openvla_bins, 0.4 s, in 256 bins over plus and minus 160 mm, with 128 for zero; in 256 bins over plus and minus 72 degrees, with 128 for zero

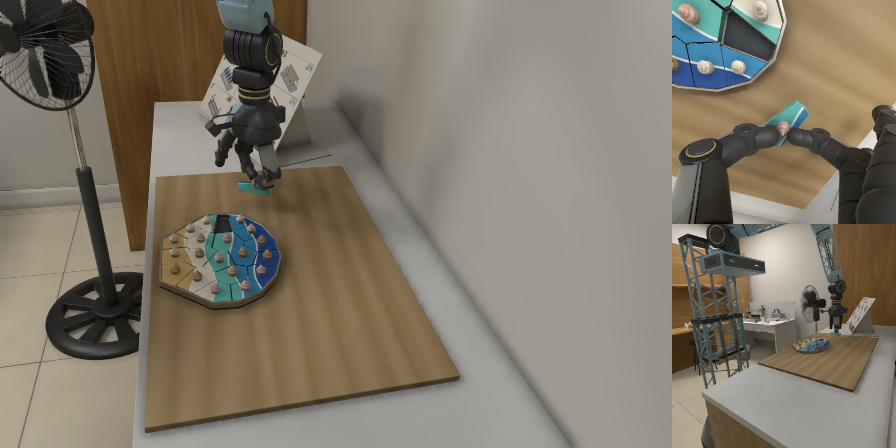R -165 -89 1122, -6 83 55, -57 -49 66, 8, tips 0 -17 158, 30 111 168, 0 14 160, -30 111 167. Base. Camera 615, 6 -84 -54

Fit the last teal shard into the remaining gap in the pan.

109 148 95 123 183 163 0 128 128 128 128 128 128 128 128 128 128 128 128 128 128 128
